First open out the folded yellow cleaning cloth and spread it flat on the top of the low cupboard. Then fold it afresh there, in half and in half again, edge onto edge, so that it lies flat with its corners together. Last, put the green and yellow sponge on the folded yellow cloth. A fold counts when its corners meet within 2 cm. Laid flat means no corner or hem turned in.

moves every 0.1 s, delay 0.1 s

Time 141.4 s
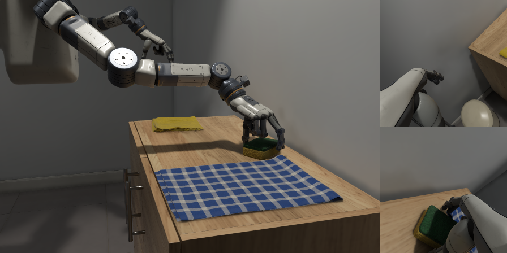C515 R549572472513599489576483437079t515500624i524594625m507594625r490540566l479539559e456521478 L467527620505600500400505496096t515512623i524394624m507394625r491459566l479461559e385492660

Rt500512500i500488500m500488500
Rt500502500i500499500m500499500
Rt501508500i499496500m500497500r500500499l500500499
Rt501513499i499494500m500494499r500500497l501500497
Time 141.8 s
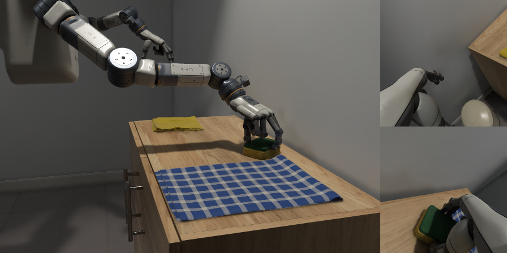C515 R549572472513599489576483437062t515508624i524585625m507586625r490540566l478539559e456521478 L467527620505600500400505496096t515512623i524394624m507394625r491459566l479461559e385492660

Rt501516499i499491500m500492499
Rt501515499i500492500m500492499r500500497
Rt500513498i500491499m500492499r500500497l501501497
Rt500512498i500491499m499492499
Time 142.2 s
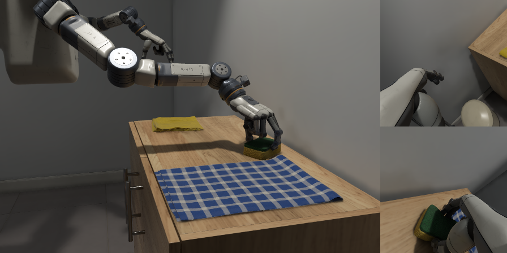C515 R549571472513599489576483437046t516519624i523579625m507580625r490540562l479539556e456521478 L467527620505600500400505496096t515512623i524394624m507394625r491459566l479461559e385492660

Rt500509498i500493499r500500497
Rt500506500i500495500m500495500r500500497l500500498
Rt500503500m500497500l500500498
Rt500502500i500497500r499501499l500501499
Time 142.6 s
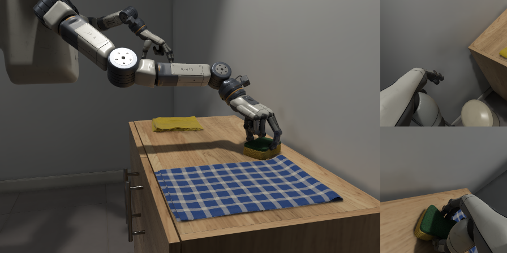C515 R549571472513599489576483437042t515520624i524577625m506577625r491540559l479540553e456521478 L467527620505600500400505496096t515512623i524394624m507394625r491459566l479461559e385492660

Rt500503500r499502500l500501500
R499495501t500503500m500498500r499502501l500500501
R499479502t500503500i500498500r500501502l500500502
R495468506500498500500r500500503l500499503
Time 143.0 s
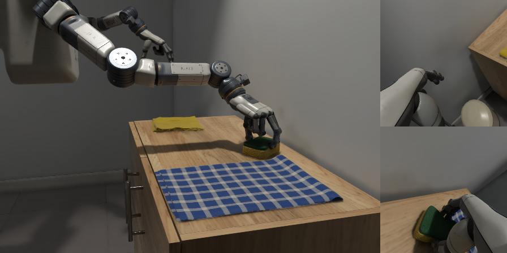C515 R548568472513599489576483437046t515516625i524577625m506578625r490541559l479540554e456520477 L467527620505600500400505496096t515512623i524394624m507394625r491459566l479461559e385492660

R484473518500493500500t501504500m500498500
R474485530500488500500r500499503l501499502e481506477
R469494536500486500500t501504500l501500502e480506479
R466499539500485501500
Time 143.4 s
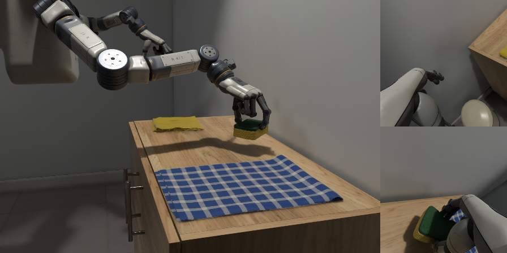C515 R539559483515598491584482449048t515515625i524577626m507578626r490540563l479539557e449522468 L467527620505600500400505496096t515512623i524394624m507394625r491459566l479461559e385492660

R466500540500485501500r500500501l500500501
R467500539500485500500
R466500539500485500500r500500501
R466500539500486501500t500505499
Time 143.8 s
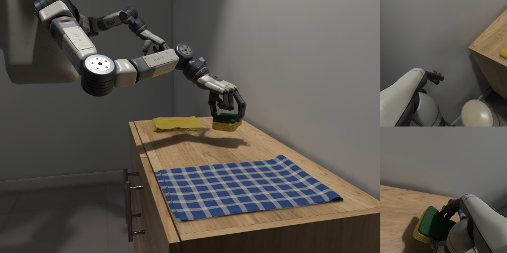C515 R524559500517598494593482469049t515514625i524577626m507578626r490540564l479539558e442525464 L467527620505600500400505496096t515512623i524394624m507394625r491459566l479461559e385492660

R467500540500485501500
R467500539500485501500e495503498
R466500539500485501500l500500501e497503499
R466499539501485501500
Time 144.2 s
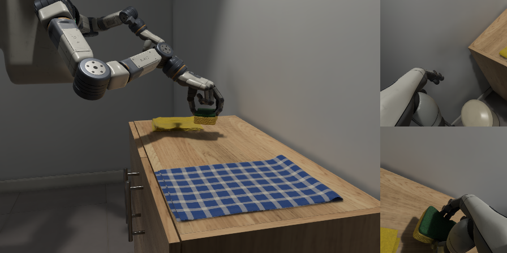C515 R509558517518598498598482491049t515514624i524577626m507578626r490540564l479539558e440527463 L467527620505600500400505496096t515512623i524394624m507394625r491459566l479461559e385492660

R467499539501486501500
R467500538500486500500
R468500538500485500500
R471504534500486501500
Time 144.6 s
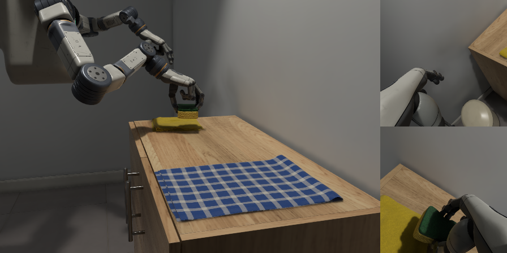C515 R494558534518598502598482512049t515514624i524577626m507578626r490540564l478539558e438531467 L467527620505600500400505496096t515512623i524394624m507394625r491459566l479461559e385492660

R480517523500491501500
R489525512500496500500
R496517504
R500505501
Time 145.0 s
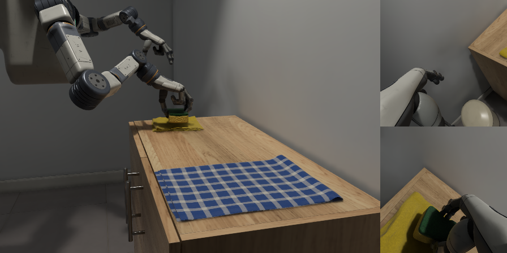C515 R488565541517598503596482521049t515514624i524577626m507578626r490540564l478539558e436535469 L467527620505600500400505496096t515512623i524394624m507394625r491459566l479461559e385492660

hold
hold
hold
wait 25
R500503500
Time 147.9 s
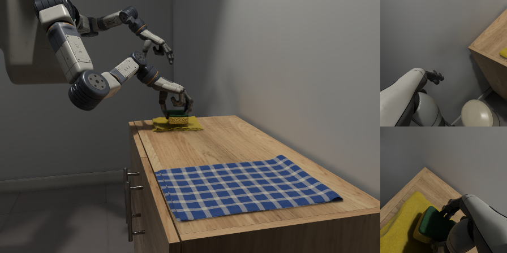C515 R488565541517598503596482520049t515514624i524577626m507578626r490540564l478539558e436534469 L467527620505600500400505496096t515512623i524394624m507394625r491459566l479461559e385492660

R499507501
R499508501
R500507501e500499499
R500505501
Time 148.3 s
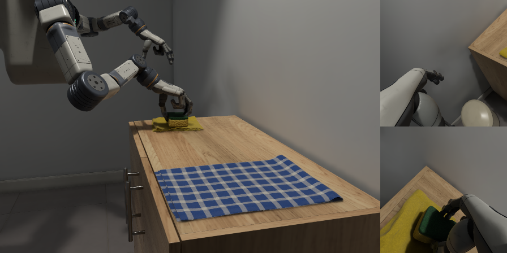C515 R488568542517598503596483520049t515514624i524577626m507578626r490540564l478539558e435535470 L467527620505600500400505496096t515512623i524394624m507394625r491459566l479461559e385492660

hold
R500500500
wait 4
Rt500503500i500499500m500500499
Rt500496501i500507501m500506500r500500501
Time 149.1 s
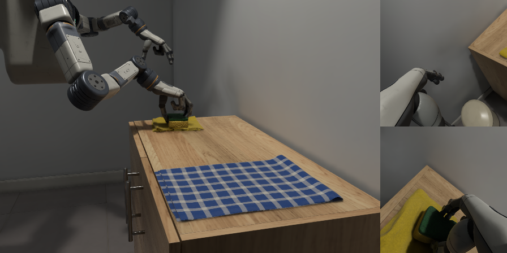C515 R488569542517598503596482520049t515514624i524577626m507579626r490540564l478539558e435535469 L467527620505600500400505496096t515512623i524394624m507394625r491459566l479461559e385492660

Rt500488500i500514500m500513500l501500501
Rt500487500i500515500m500514500r500500502
Rt500488499i500511499m500511499r500500501
Rt500494499m500505499
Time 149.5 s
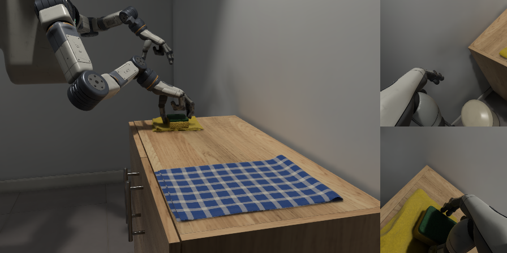C515 R488569542517598503596482520074t515502625i524592626m507592626r490540566l479539559e435535469 L467527620505600500400505496096t515512623i524394624m507394625r491459566l479461559e385492660

Rt500498500
hold
R500499500i500499500
hold
hold
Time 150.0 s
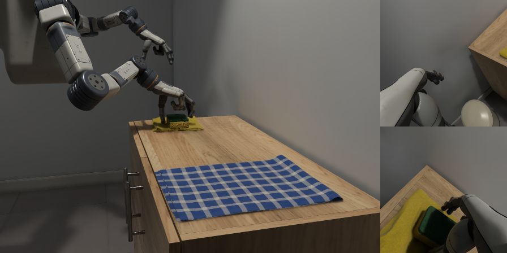C515 R488568542517598503596482520081t515499625i524594625m507595625r490540566l479539559e435535469 L467527620505600500400505496096t515512623i524394624m507394625r491459566l479461559e385492660

hold
R500490500
R500474500
R501464496
R503461490
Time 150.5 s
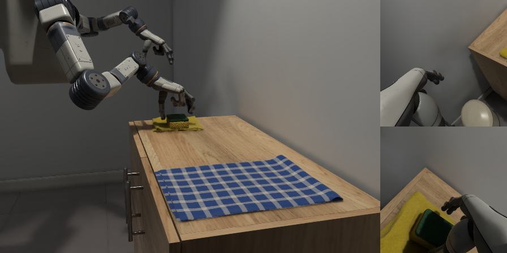C515 R488561541517598504596482520081t515499625i524594625m507595625r490540566l479539559e438533470 L467527620505600500400505496096t515512623i524394624m507394625r491459566l479461559e385492660

R508465479500502500500
R512472466500505500500
R515476458500506501500e498473469
R516477455500506501500
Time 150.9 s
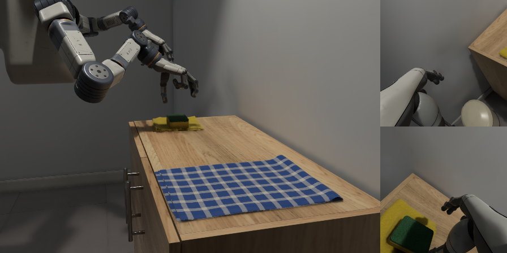C515 R492547530517598503597482516081t515499625i524594625m507595625r490540566l479539559e440524461 L467527620505600499400505496096t515512623i524394624m507394625r491459566l479461559e385492660

R517477454500506500500
R516478455500505500500
R516479455500505500500
R517479455500506500500
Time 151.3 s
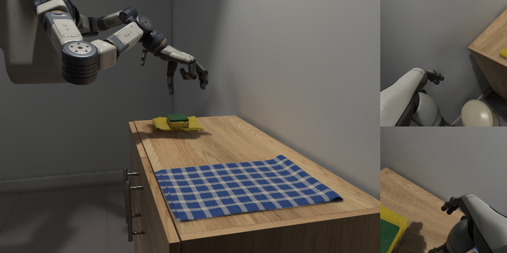C515 R500537510517599502598483508081t515499625i524594625m507595625r490540566l479539559e434510447 L467527620505600499400505496096t515512623i524394624m507394625r491459566l479461559e384491660

R517478455500506500500
R516478455500506499500
R512483466500504499500
R506492485
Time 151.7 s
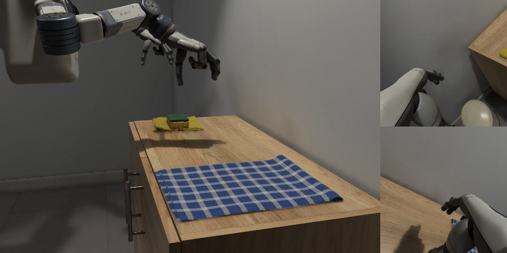C515 R507528490517598500598483499081t515499625i524594625m507595625r490540566l479539559e428493439 L467527620505600500400505496096t515512623i524394624m507394625r491459566l479461559e384491660

R502498497
hold
hold
hold
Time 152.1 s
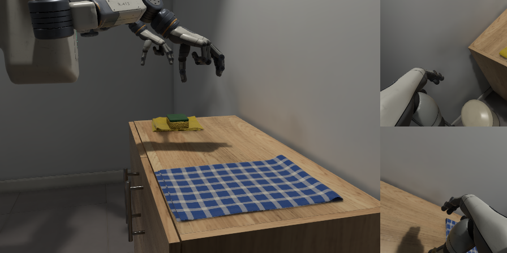C515 R508527488517598500598483499081t515499625i524594625m507595625r490540566l479539559e427492439 L467527620505600500400505496096t515512623i524394624m507394625r491459566l479461559e384491660

hold
hold
hold
hold
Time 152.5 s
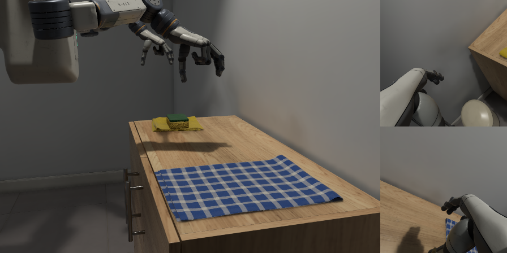C515 R508527488518598500598482499081t515499625i524594625m507595625r490540566l479539559e428492439 L467527620505600500400505496096t515512623i524394624m507394625r491459566l479461559e385491660

hold
hold
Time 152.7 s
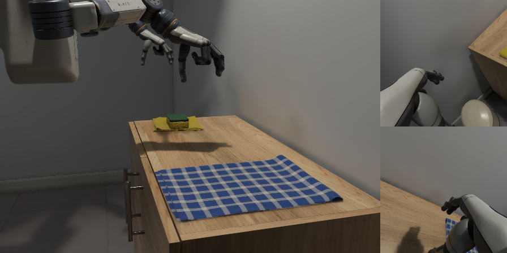C515 R508527488518598500598482499081t515499625i524594625m507595625r490540566l479539559e428492439 L467527620505600500400505496096t515512623i524394624m507394625r491459566l479461559e385491660

hold
hold
hold
hold
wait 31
done
